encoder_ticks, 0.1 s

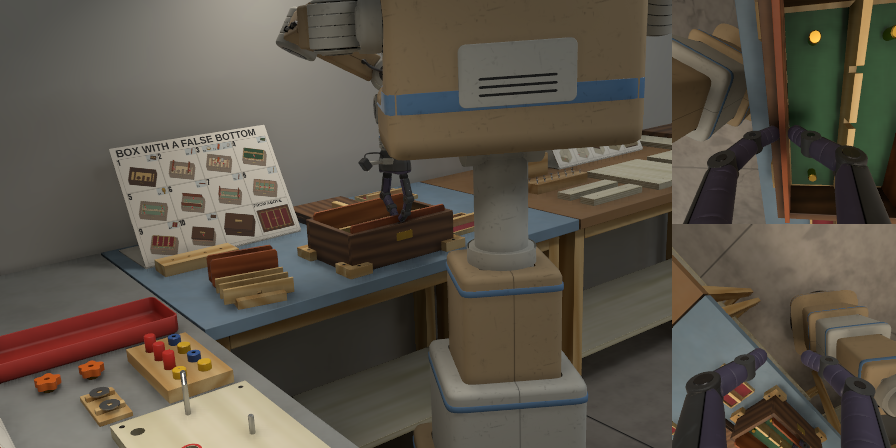R joints 116 35 -115 133 -69 9 15, 292 -237 1073, 0 0 -100, -99 16 0, 34, tips 0 -25 146, 0 25 147. L joints 89 17 -119 108 -60 -6 30, 294 159 923, -7 -2 -100, 86 51 -8, 7, tips 0 12 145, 0 -12 146. Torso joints 632. Base. Camera -1376 326 1381, 96 -2 -27, -4 -100 -7
3367,2442,744,3563,1260,2148,2219,34,0,-25,146,0,25,147,3061,2239,689,3280,1360,1980,2386,7,0,12,145,0,-12,146,632,0,0,2048

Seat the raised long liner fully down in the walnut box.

3367,2442,744,3563,1260,2148,2219,34,0,-26,147,0,26,147,3061,2239,689,3280,1360,1980,2386,9,0,13,145,0,-14,146,632,0,0,2048
